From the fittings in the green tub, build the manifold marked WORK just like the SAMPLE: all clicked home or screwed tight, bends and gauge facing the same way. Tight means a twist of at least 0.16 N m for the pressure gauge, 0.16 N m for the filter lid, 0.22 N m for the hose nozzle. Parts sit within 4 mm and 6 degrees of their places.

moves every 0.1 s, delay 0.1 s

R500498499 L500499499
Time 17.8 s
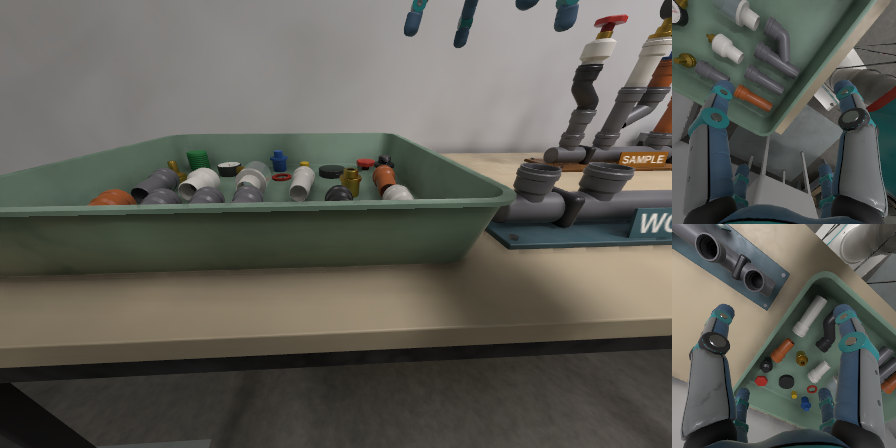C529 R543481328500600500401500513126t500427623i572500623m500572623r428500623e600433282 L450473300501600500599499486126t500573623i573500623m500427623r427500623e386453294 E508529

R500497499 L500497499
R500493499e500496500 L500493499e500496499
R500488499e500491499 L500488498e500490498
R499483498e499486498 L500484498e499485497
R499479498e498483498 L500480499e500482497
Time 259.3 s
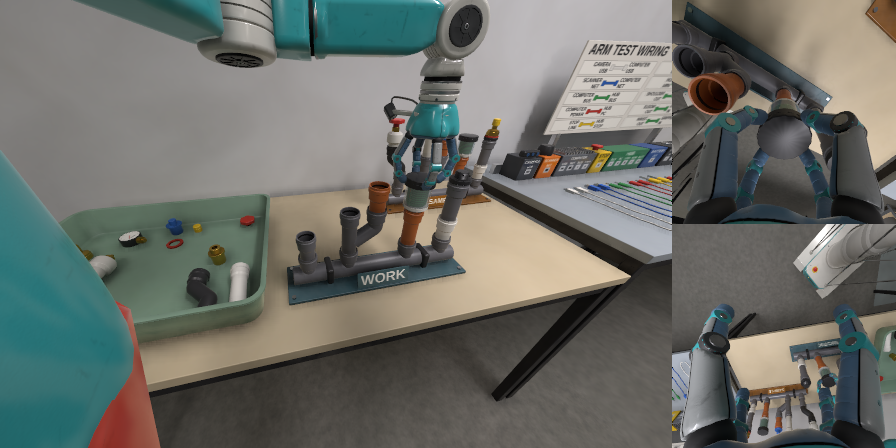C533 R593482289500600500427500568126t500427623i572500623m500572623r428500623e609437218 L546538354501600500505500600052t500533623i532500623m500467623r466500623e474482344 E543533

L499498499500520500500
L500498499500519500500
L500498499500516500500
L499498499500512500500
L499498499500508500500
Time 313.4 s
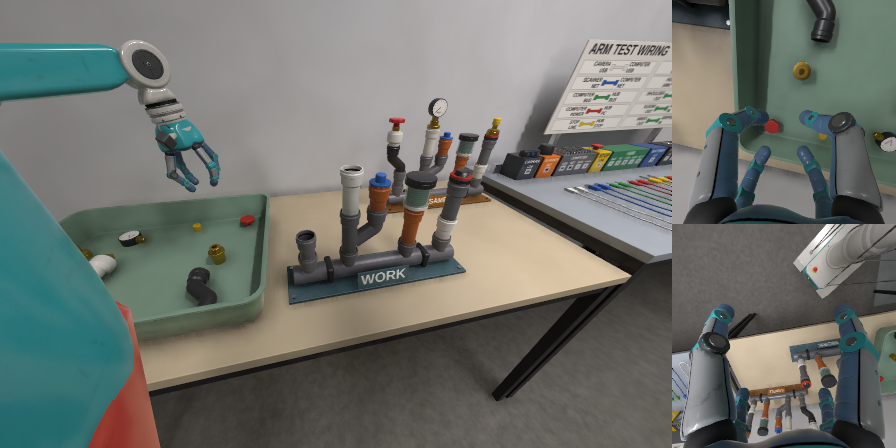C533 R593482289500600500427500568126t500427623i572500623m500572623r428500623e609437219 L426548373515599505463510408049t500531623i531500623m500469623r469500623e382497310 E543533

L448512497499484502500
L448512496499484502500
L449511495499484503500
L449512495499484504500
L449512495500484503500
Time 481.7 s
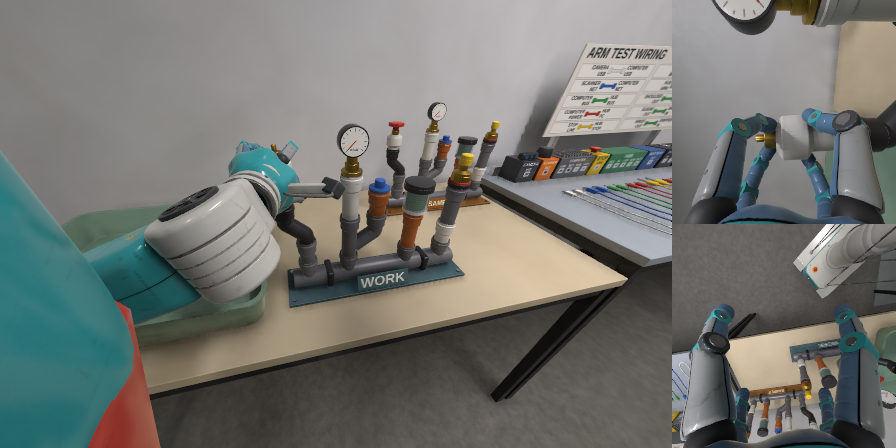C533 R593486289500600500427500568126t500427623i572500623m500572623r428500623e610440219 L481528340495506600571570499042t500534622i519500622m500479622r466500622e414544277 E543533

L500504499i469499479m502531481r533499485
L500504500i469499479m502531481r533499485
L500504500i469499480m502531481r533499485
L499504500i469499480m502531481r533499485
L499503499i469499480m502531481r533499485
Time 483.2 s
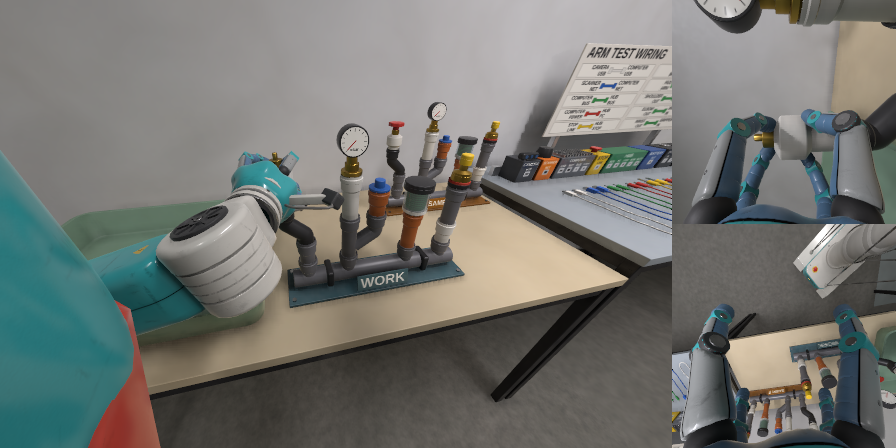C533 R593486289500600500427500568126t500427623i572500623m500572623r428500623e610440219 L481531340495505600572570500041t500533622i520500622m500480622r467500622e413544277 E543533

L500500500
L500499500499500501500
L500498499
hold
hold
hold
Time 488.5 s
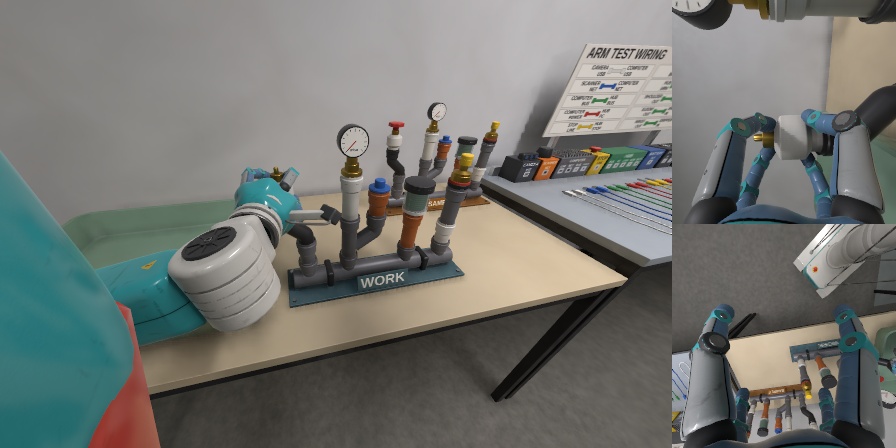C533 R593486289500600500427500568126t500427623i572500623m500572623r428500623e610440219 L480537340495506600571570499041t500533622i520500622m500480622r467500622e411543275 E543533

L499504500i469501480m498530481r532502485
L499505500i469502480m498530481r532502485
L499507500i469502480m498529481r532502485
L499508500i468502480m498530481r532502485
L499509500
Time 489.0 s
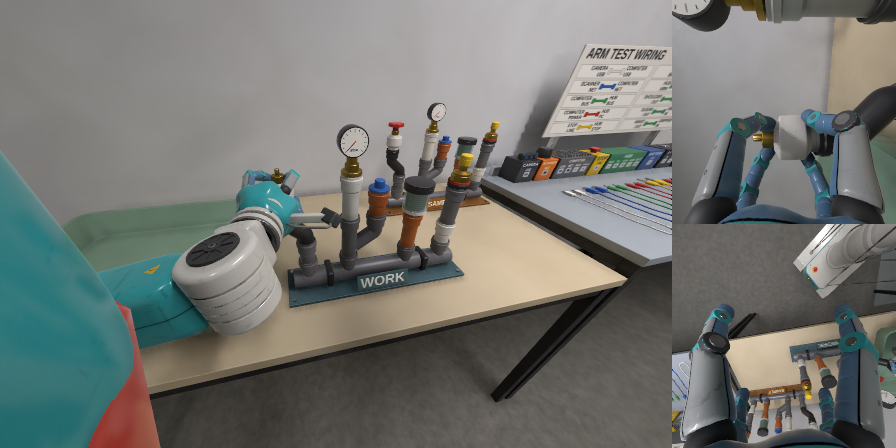C533 R593486289500600500427500568126t500427623i572500623m500572623r428500623e610440219 L480538340495504600571570500040t500533622i521500622m500480622r468500622e411543275 E543533

L499510501498500500500
L499499501499500500500
L499499501498500500500
L499500501
hold
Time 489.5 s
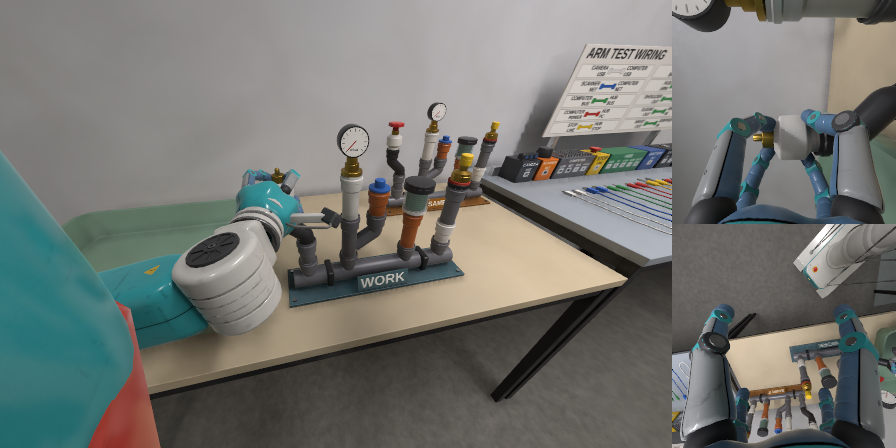C533 R593486289500600500427500568126t500427623i572500623m500572623r428500623e610440219 L480538340496504600571571500040t500533622i521500622m500480622r468500622e411543275 E543533

hold
hold
L499499500498500500500
R499499500 L499498500
hold
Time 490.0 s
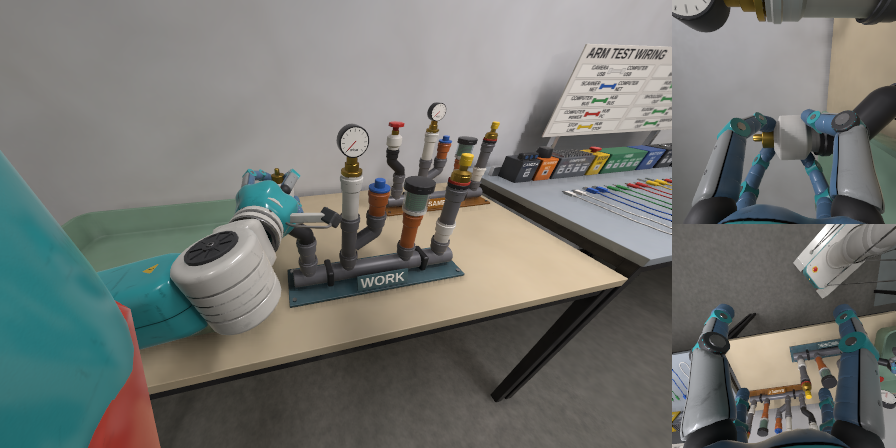C533 R593486289500600500427500568126t500427623i572500623m500572623r428500623e610440219 L480538340496505600571571499040t500533622i520500622m500480622r467500622e411543275 E543533

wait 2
L499499500t500488496i482500491m500516492r517500494
Lt500499500i499500500m500501500r501500500
Lt500501500i501500500m500499500r499500500
L499498499t500502500i502500500m500498500r498500500
Lt500503500i503500500m500497500r497500500
L499498497t500508500i511500500m500488500r492500500
L499497486i519500500m500483501r494500501
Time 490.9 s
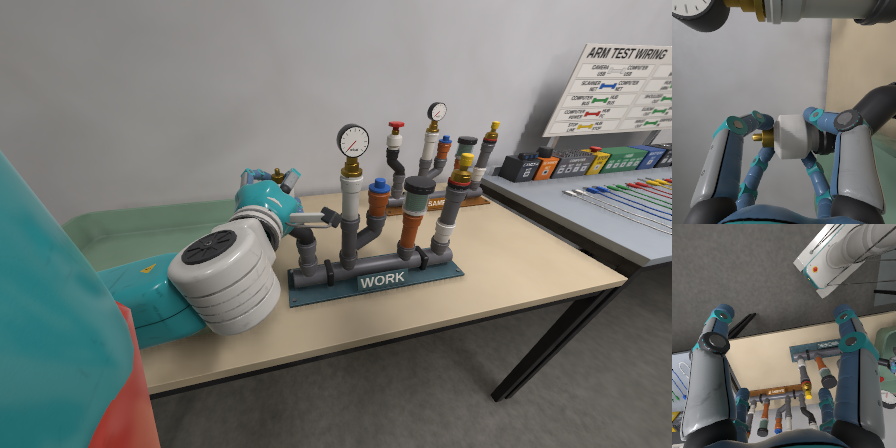C533 R593486289500600500427500568126t500427623i572500623m500572623r428500623e610440219 L480538340496506600571571499048t500537623i525500623m500476622r464500622e411543274 E543533

L498498473t500503500i518500499r498500500
L490502467t500498501i509500500m500492501
L478508469499500499500i501500500m500497500r501500500e476488479
L466515485494499498500t500498500e467481488
L459520504489497496500e464477496
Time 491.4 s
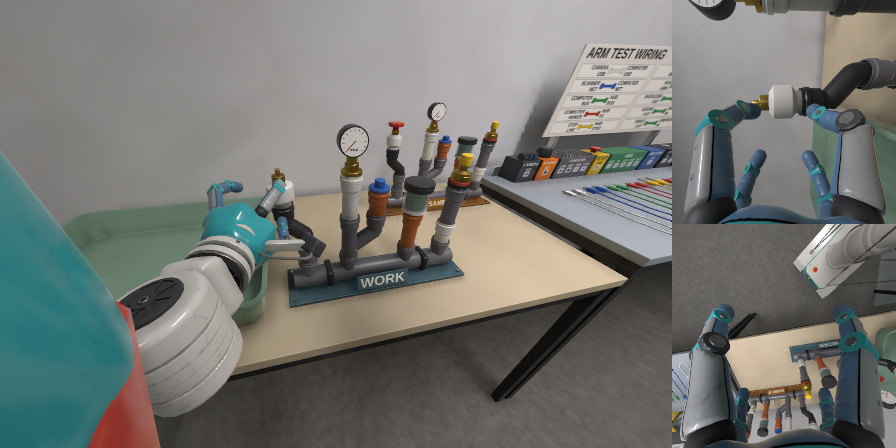C533 R593486289500600500427500568126t500427623i572500623m500572623r428500623e610440219 L474540326496508600571570498066t500540623i541500623m500461623r460500623e406541266 E543533

L458521519485497496500e466476504
L461521526483497495500e469476510
L465520531482497495500e474477517
L468519535482497496500e478477522
L472518537481498496500e482478526
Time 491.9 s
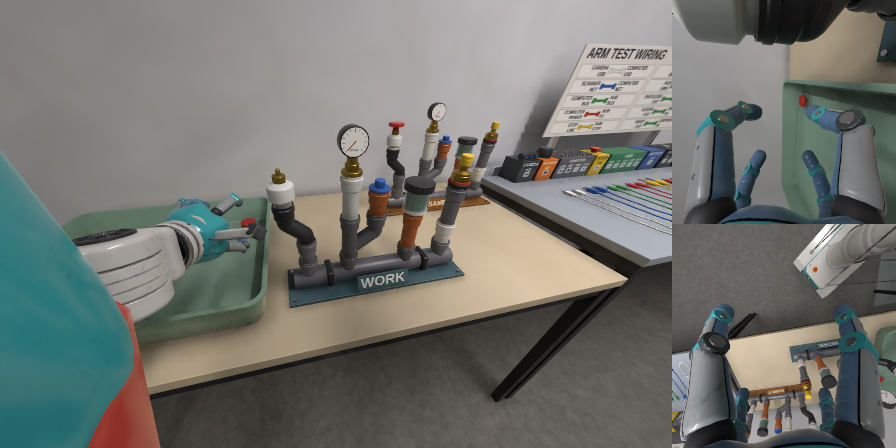C533 R593486289500600500427500568126t500427623i572500623m500572623r428500623e610440219 L451554341492540592578560481066t500540623i540500623m500461623r460500623e386526271 E543533

L476516539481498496500e485479529
L480515540481499496500e489479533
L482514540481499497500e493479535
L484513540481499497500e497480537
L487512541481499497500e501481538
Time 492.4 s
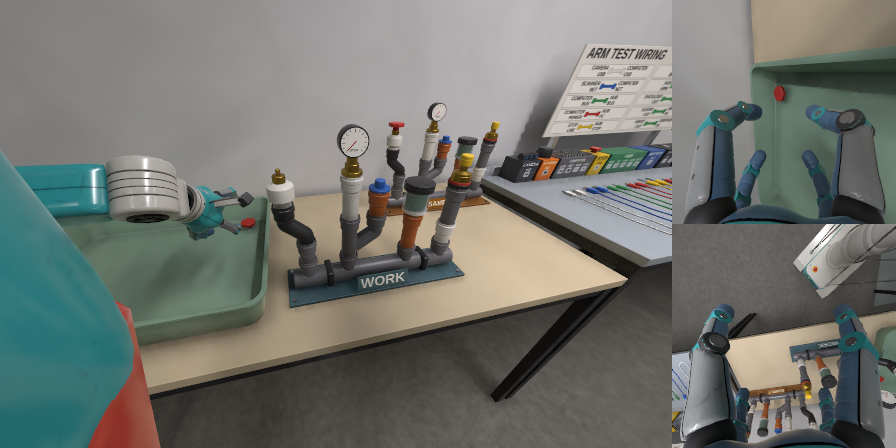C533 R593486289500600500427500568126t500427623i572500623m500572623r428500623e610440219 L441563360493566575582546466066t500540623i540500623m500461623r460500623e381517285 E543533

L489512541481499497500e506483539
L491511540480499497500
L493510539480500498500
L495509539481500498500
L497509537481499498500
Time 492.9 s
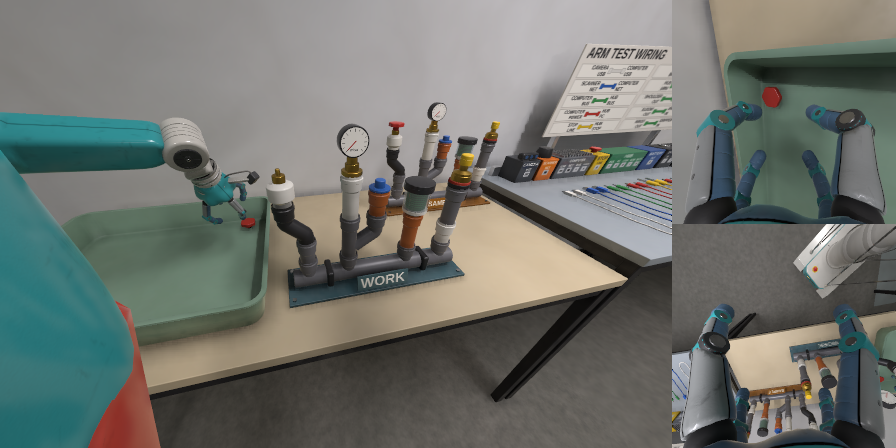C533 R593486289500600500427500568126t500427623i572500623m500572623r428500623e610440219 L436571384497590544584526453066t500540623i540500623m500461623r460500623e388507310 E543533

L498508535481499498500
L499507533481500499500
L500508530482500499500
L500508523482499499500
L500507516483499499500
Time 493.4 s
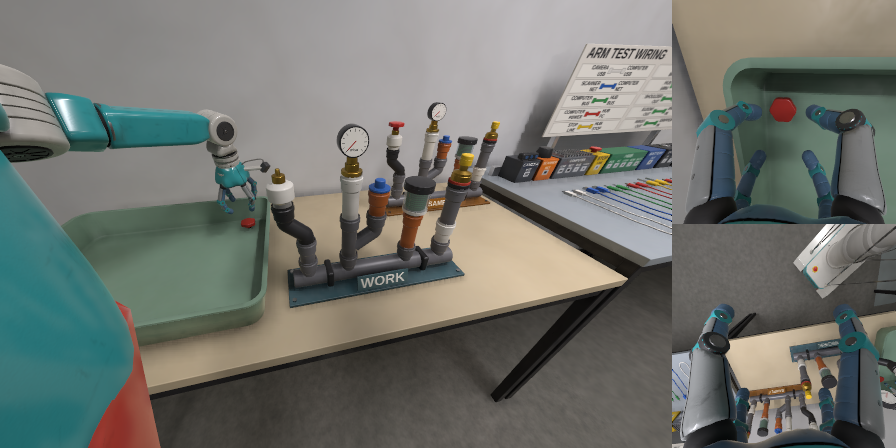C533 R593486289500600500427500568126t500427623i572500623m500572623r428500623e610440219 L436576399500599513585507448066t500540623i540500623m500461623r460500623e404508326 E543533

L500504508490500500500
L500501502496500500500
hold
hold
L499498500500500501500
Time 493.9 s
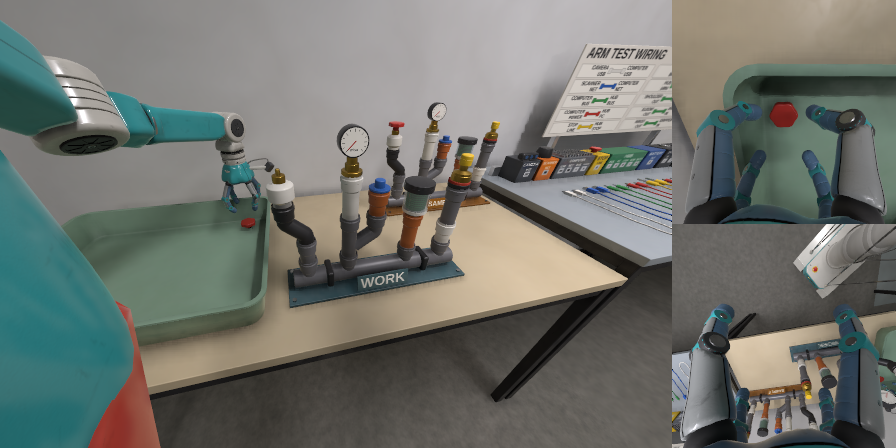C533 R593486289500600500427500568126t500427623i572500623m500572623r428500623e610440219 L437578401501600500585499447066t500540623i540500623m500461623r460500623e418507334 E543533

hold
hold
L497509499t500496500i496500500m500504500r504500500
L496520498t500495500i495500500m500505500r505500500
L497526498501501499500t500495500i495500500m500505500
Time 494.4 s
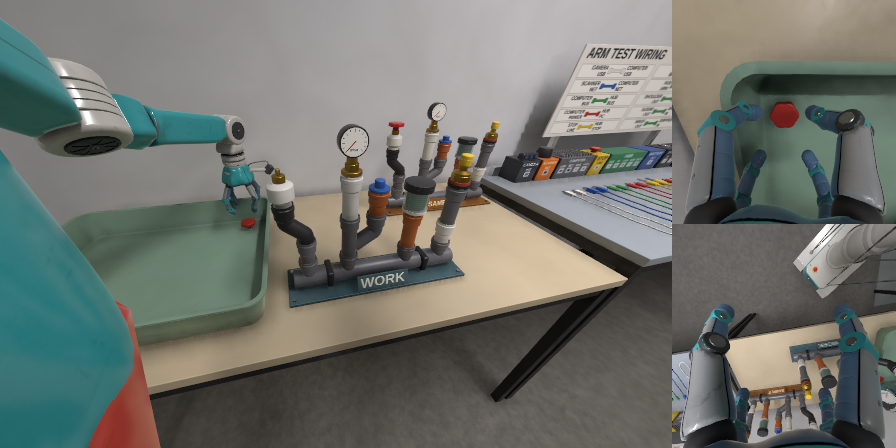C533 R593486289500600500427500568126t500427623i572500623m500572623r428500623e610440219 L436583401500600499585500447060t500537623i537500623m500463623r463500623e420509334 E543533

L498526499i495500499m500505499r504500499
L499522500t500489497i484500496m500516496r516500496
L500516500t500496499i495500499m500505499r505500499
L500508500t500502501i503500501m500497501r498500501
Lm500492502
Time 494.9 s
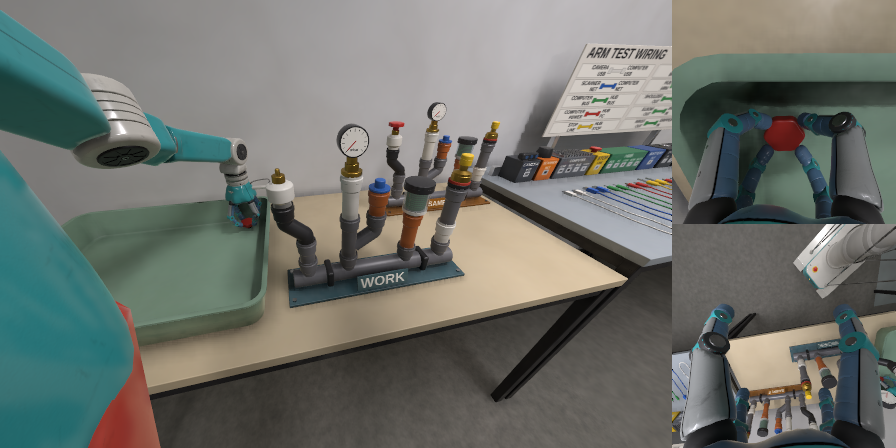C533 R593486289500600500427500568126t500427623i572500623m500572623r428500623e610440219 L436593401500600500585500447043t500529622i527500621m500473621r472500621e427512334 E543533

Lr495500502
hold
Lt500495500i496500500m500504500r503500500
Lr505500500
Lt500494500r505500500
Lt500495500i496500500m500504500r505500500
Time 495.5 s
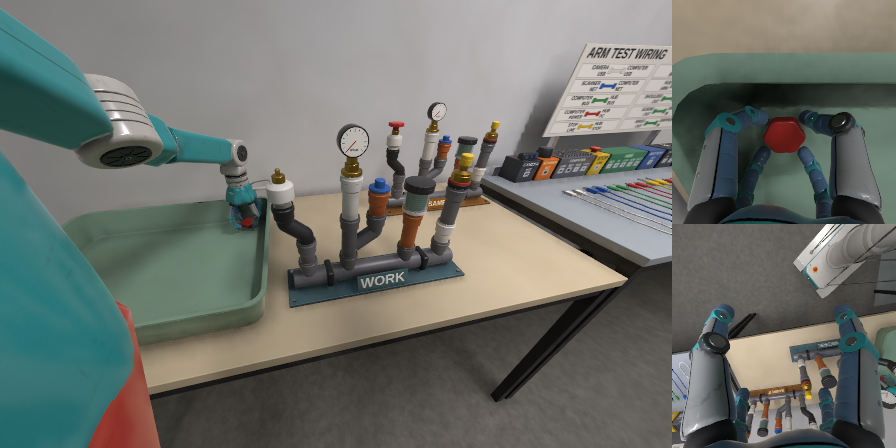C533 R593486289500600500427500568126t500427623i572500623m500572623r428500623e610440219 L436594401500600500585500447047t500530623i531500623m500469623r469500623e427512335 E543533

Lt500495500i496500500m500504500r505500500
Lt500495500i496500500m500504500r505500500
Lt500500499i496500500m500499500r501500500
Lt500490496i488500496m500513496r513500495
Lt500481491i475500488m500526488r526500487
L500499499t500475487i467500480m500535480r535500479
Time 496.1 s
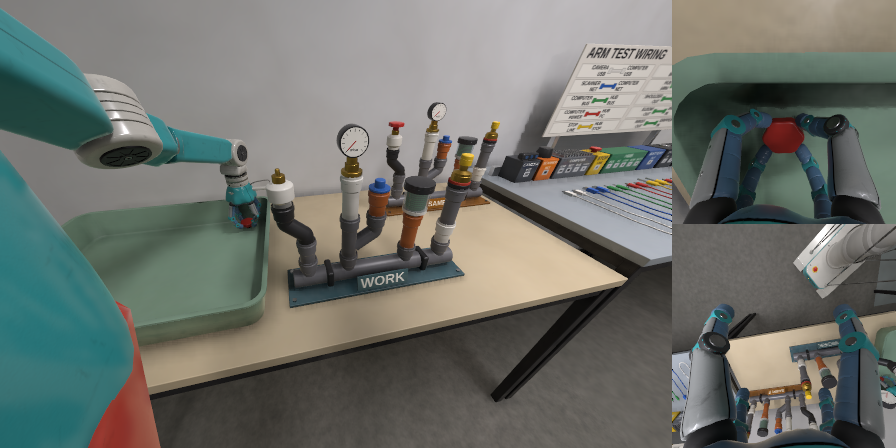C533 R593486289500600500427500568126t500427623i572500623m500572623r428500623e610440219 L436594401500600500585500447040t500525623i526500623m500472623r473500623e427512335 E543533

L500499499
Li468500481
hold
L499496500
L500484500
L500471499500501500500
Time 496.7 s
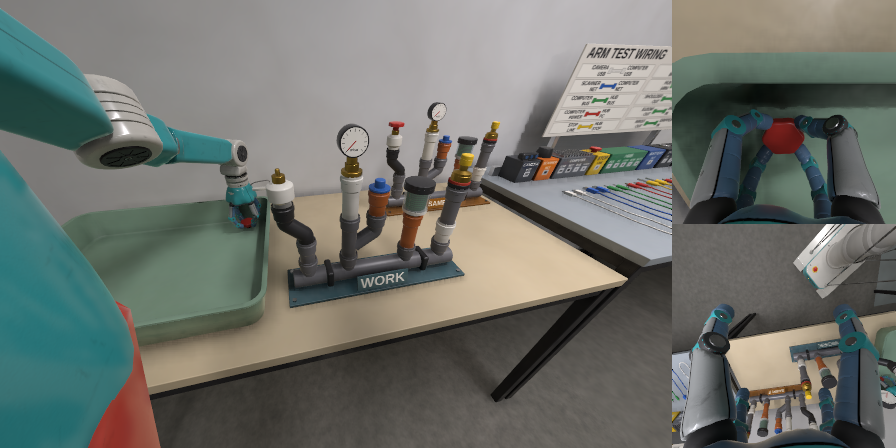C533 R593486289500600500427500568126t500427623i572500623m500572623r428500623e610440219 L436593401500600500585500447037t500524623i525500622m500473622r475500623e425512334 E543533

L499466496501506500500
L499467493501511499500
L500466489502515498500
L502463485502518498500e464483489
L503459480502519499500
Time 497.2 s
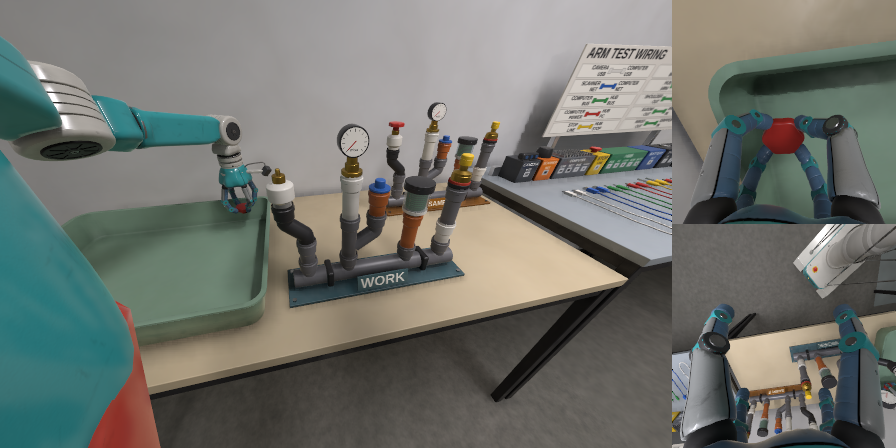C533 R593486289500600500427500568126t500427623i572500623m500572623r428500623e610440219 L436577399502600503576500435037t500524623i525500622m500473622r475500623e412508331 E543533

L505456477502519499500
L507455475502519499500
L508455474502519499500
L510455472501519500500
L512455471501518500500
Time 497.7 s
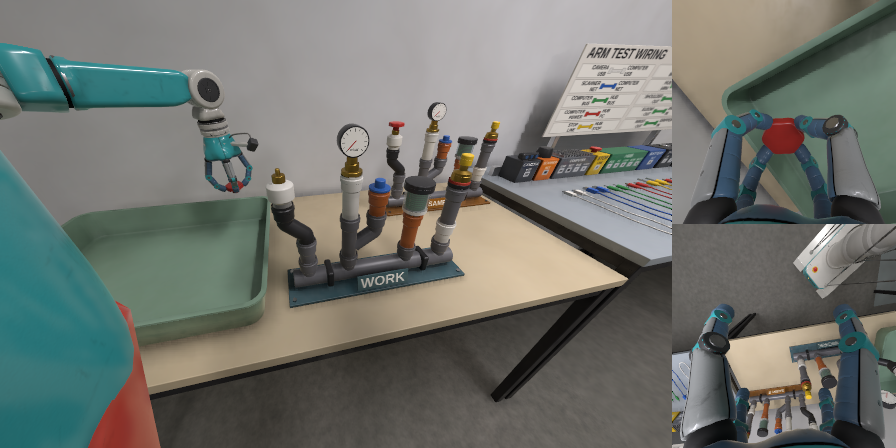C533 R593486289500600500427500568126t500427623i572500623m500572623r428500623e610440219 L439552386505600507545504411037t500524623i525500622m500473622r475500623e392492324 E543533

L515455470501518500500
L517457469501519500500
L519459469501519501500
L521461468501519501500
L524464467500519501500
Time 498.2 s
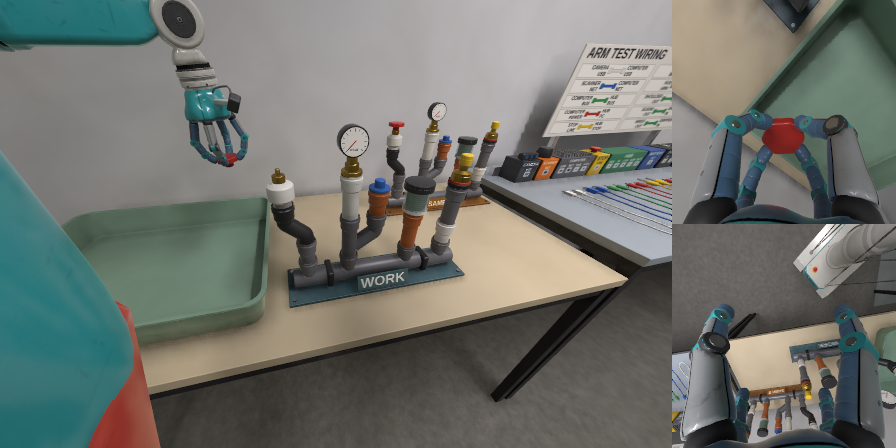C533 R593486289500600500427500568126t500427623i572500623m500572623r428500623e610440219 L447532371506599508515507401037t500524623i525500622m500473622r475500623e387481322 E543533

L526468467500518502500
L530472467500518502500
L532476467499518502500
L533482469498518503500
L534488471498518503500
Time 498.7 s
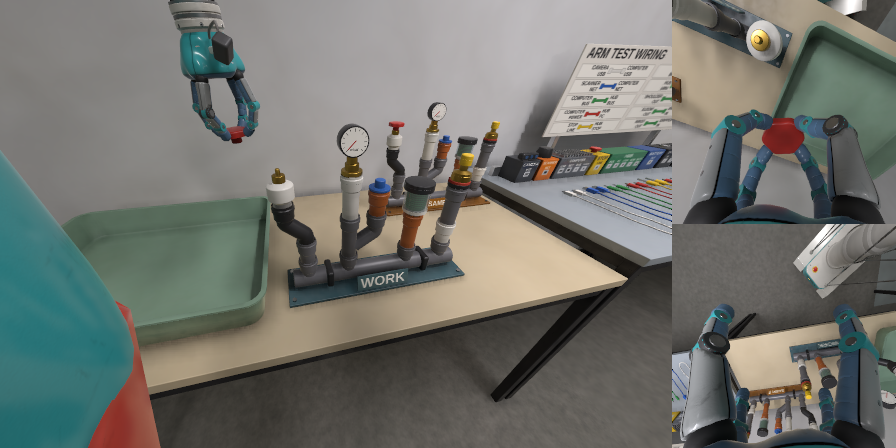C533 R593486289500600500427500568126t500427623i572500623m500572623r428500623e610440219 L463516353505600507480508402037t500524623i525500622m500473622r475500623e392472327 E543533

L534496474497517502500
L532504477497516502500e535522523
L523510484497513502500e527514516
L514513491497510501500e516508508
L506510495
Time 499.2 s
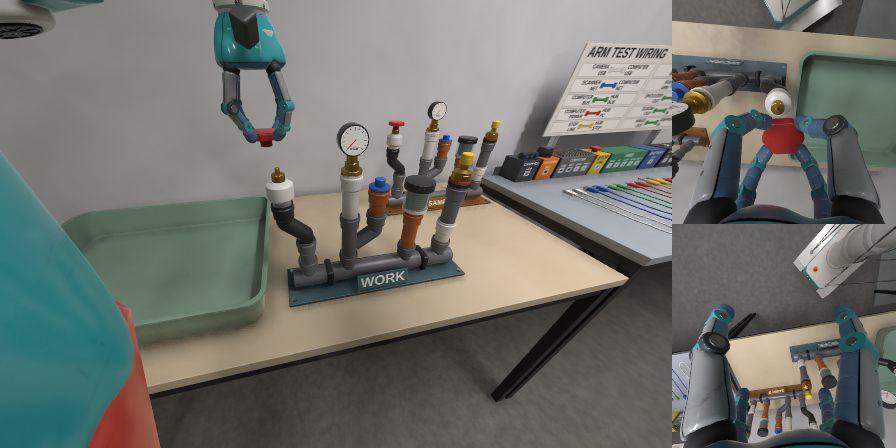C533 R593485289500600500427500568126t500427623i572500623m500572623r428500623e610439219 L479515340501600502451502413037t500524623i525500622m500473622r475500623e407476338 E543533

L501504498499502500500
hold
hold
hold
hold
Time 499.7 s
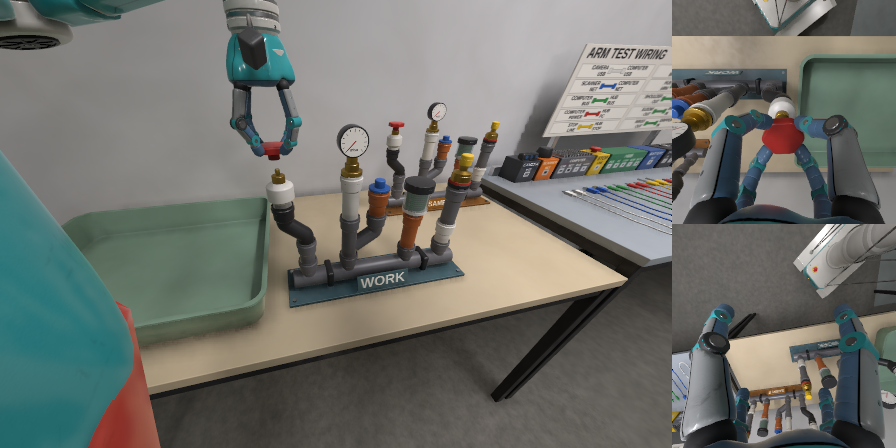C533 R593486289500600500427500568126t500427623i572500623m500572623r428500623e610440219 L481519339500600499447499415037t500524623i525500622m500473622r475500623e409478339 E543533

hold
L500500500501500500500
L500502501
L500503501
L500503501
L500504501
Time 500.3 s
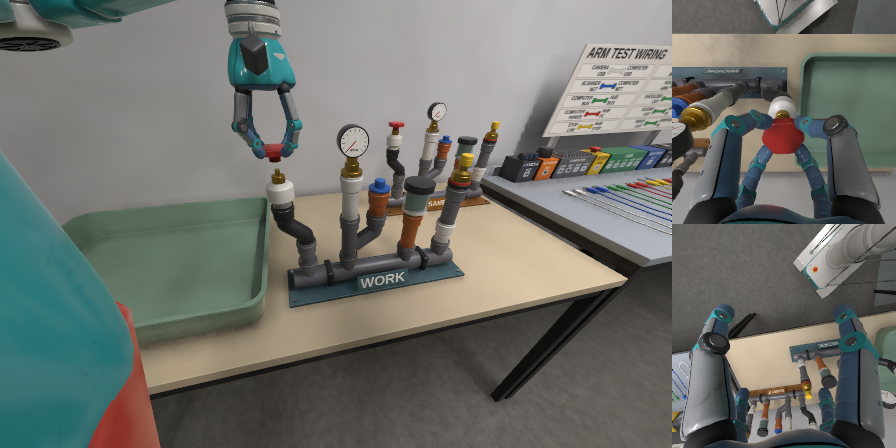C533 R593486289500600500427500568126t500427623i572500623m500572623r428500623e610440219 L481521340500600500447500415037t500524623i525500622m500473622r475500623e409479339 E543533

L500504501501500500500
L499503500
L499503499
L499503499
L500503499
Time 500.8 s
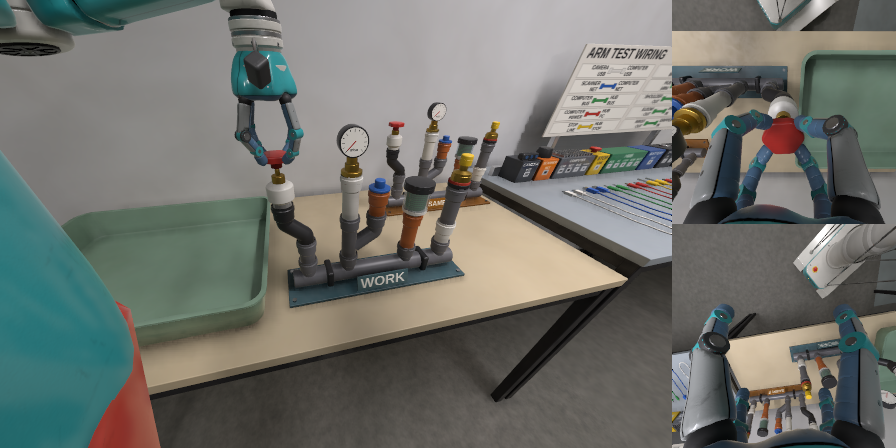C533 R593486289500600500427500568126t500427623i572500623m500572623r428500623e610440219 L481524340500600501447501415037t500524623i525500622m500473622r475500623e409480339 E543533

L500503499
L499504500
L499503500
L500502499
L500502499
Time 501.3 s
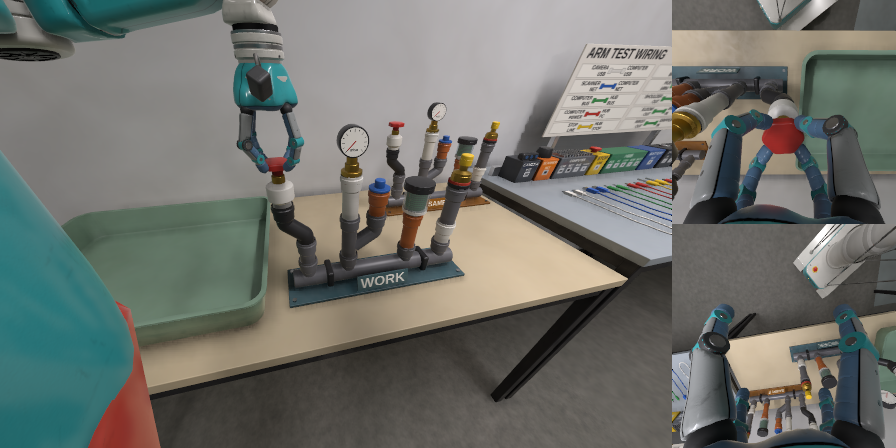C533 R593486289500600500427500568126t500427623i572500623m500572623r428500623e610440219 L481526340500600501447501415037t500524623i525500622m500474622r475500623e409481339 E543533

L499503500
L499503500
L499505500
L500506500
L500507500
L500499501500500500500
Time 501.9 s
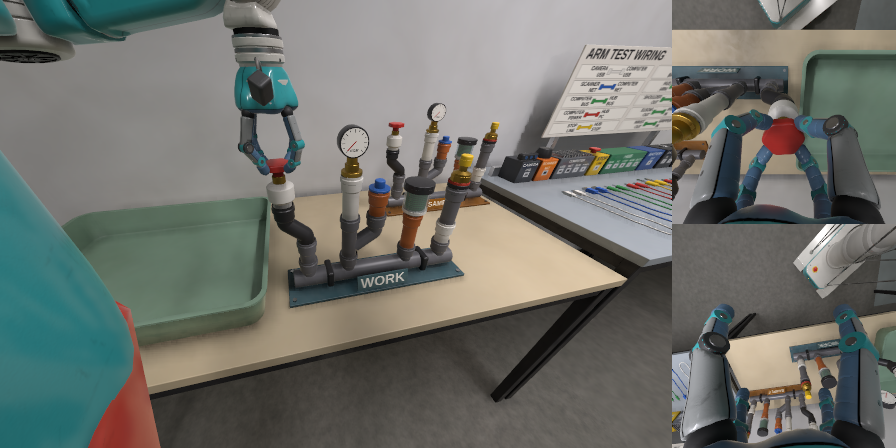C533 R593486289500600500427500568126t500427623i572500623m500572623r428500623e610440219 L481527341500600501447501415037t500524623i525500622m500474622r475500622e409482339 E543533

R500499501
L500500500
hold
hold
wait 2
L499500500500500501500
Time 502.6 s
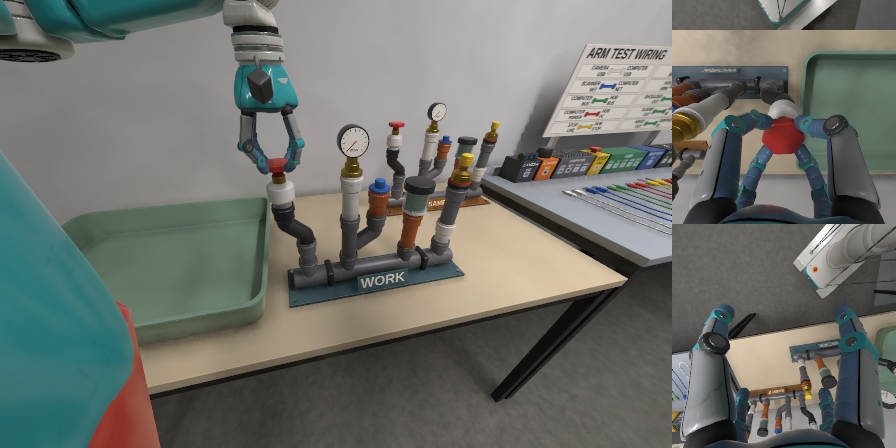C533 R593486289500600500427500568126t500427623i572500623m500572623r428500623e610440219 L481526340500600501447501415037t500524623i525500622m500474622r475500623e409481339 E543533

L499499500
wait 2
Lt500482491i475500488m500526488r526500487
L499500500t500493498i491500497m500510497r510500497
L499499500t500501500i501500500m500499500r499500500
L499498500t500502500i502500500m500498500r498500500
L500498500t500503500i502500500m500497500r497500500
L499496500t500503500i503500500m500497500r497500500
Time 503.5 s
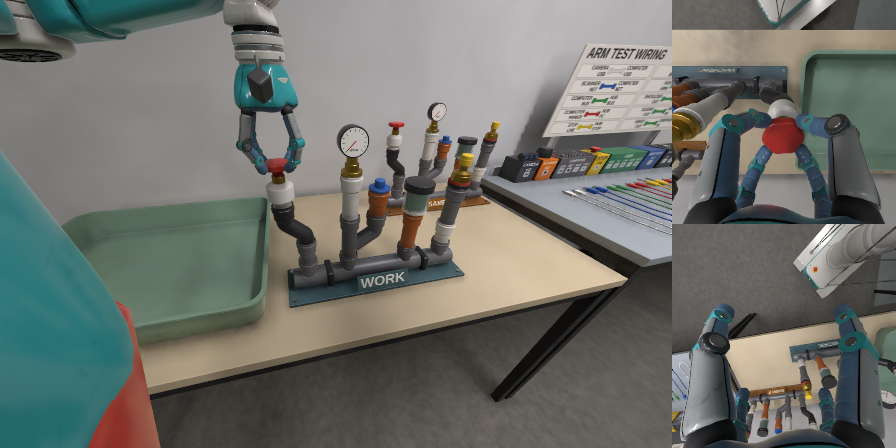C533 R593486289500600500427500568126t500427623i572500623m500572623r428500623e610440219 L481526340499600501447501415042t500527623i528500622m500471623r472500623e409481339 E543533

L497487499t500510500i509500500m500492500r492500500
L493477498t500508500m500494500
L484472495t500506500i505500501
L475472493i502500501
L473477493
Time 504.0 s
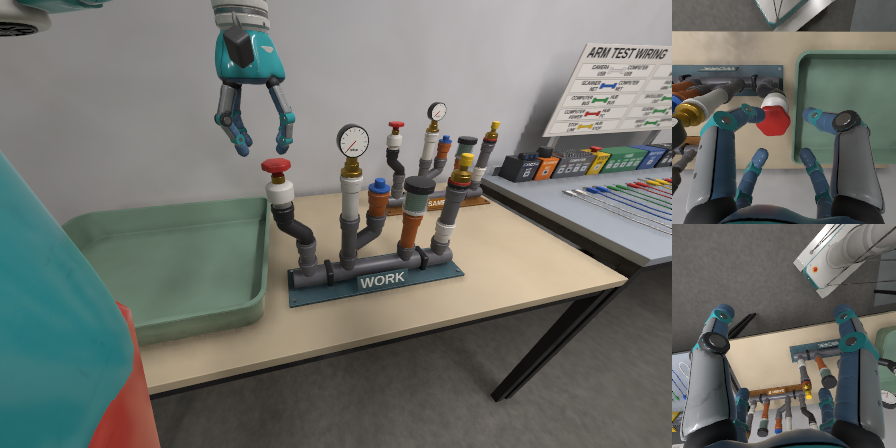C533 R593486289500600500427500568126t500427623i572500623m500572623r428500623e610440219 L476517339499600501447501415058t500536623i536500623m500464623r465500623e406475337 E543533

L476482494499500500500
L478485494e479470479
L480485494e481487482
L480486494e484509487
L479486495e484521489
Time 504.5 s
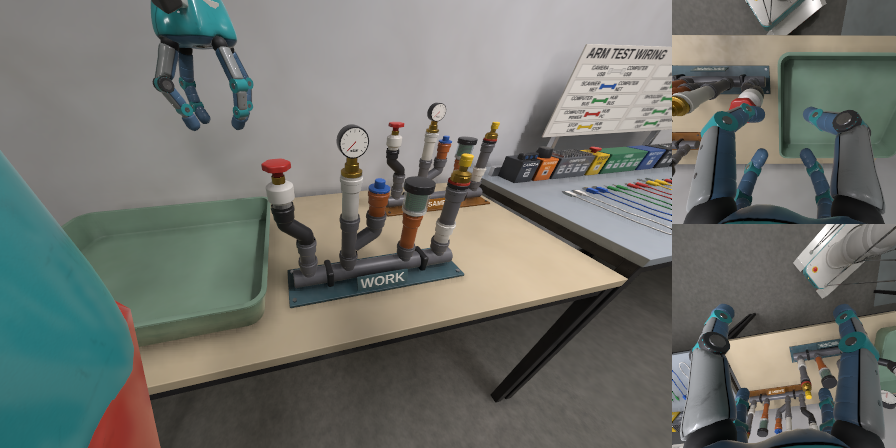C533 R593486289500600500427500568126t500427623i572500623m500572623r428500623e610440219 L463508336500600501447500415059t500536623i536500623m500464623r464500623e392462326 E543533

L480487495e487520490
L484489496e490515492
L491493498e496506496
Le497499498
L499498500
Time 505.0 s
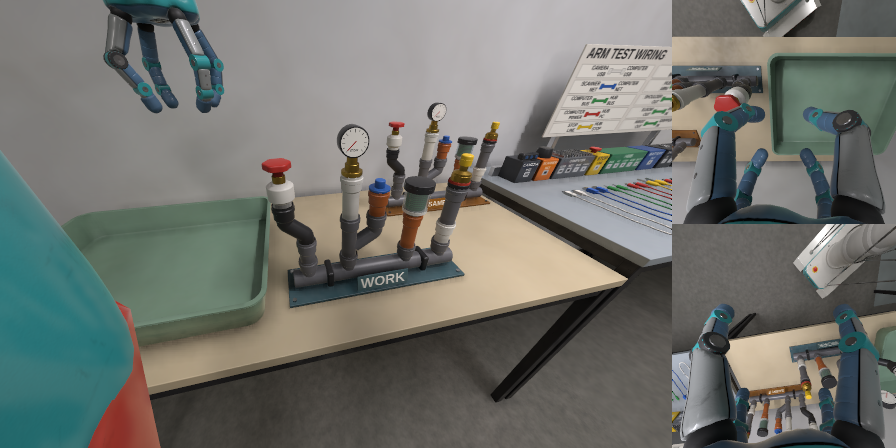C533 R593486289500600500427500568126t500427623i572500623m500572623r428500623e610440219 L456504335500600501447500415059t500536623i536500623m500464623r464500623e388469323 E543533

hold
hold
hold
hold
hold
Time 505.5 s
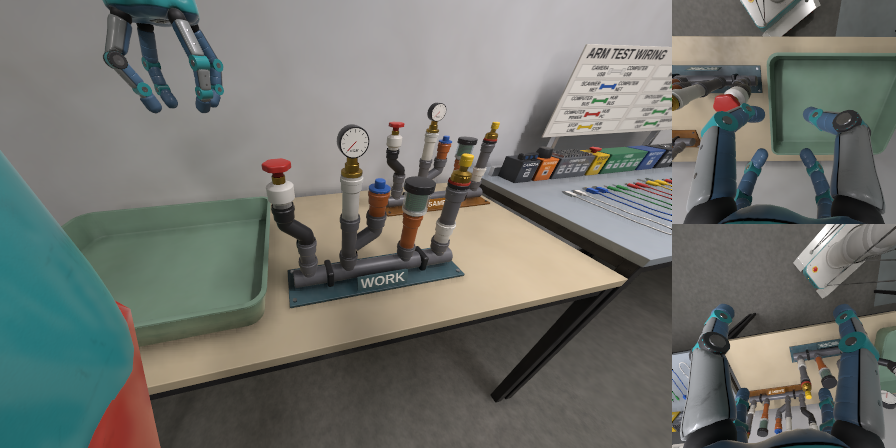C533 R593486289500600500427500568126t500427623i572500623m500572623r428500623e610440219 L456504335499600501447500415059t500536623i536500623m500464623r464500623e387468322 E543533

hold
hold
hold
hold
hold
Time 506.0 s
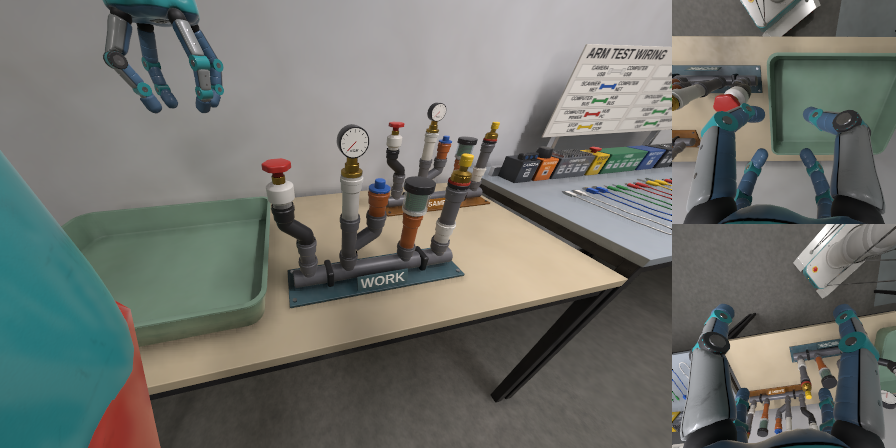C533 R593486289500600500427500568126t500427623i572500623m500572623r428500623e610440219 L456504335499600501447500415059t500536623i536500623m500464623r464500623e387468322 E543533

done
